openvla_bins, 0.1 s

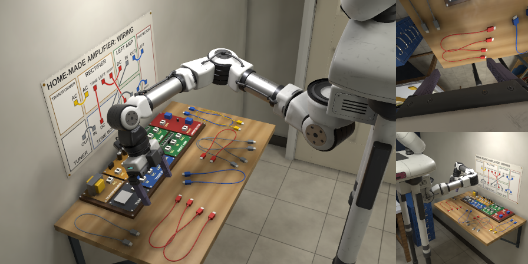R -112 150 1148, 34 84 43, 42 -54 73, 110. Base. Camera 959, -3 -80 -59

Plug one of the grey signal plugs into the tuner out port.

126 125 124 127 130 125 162 128 128 128
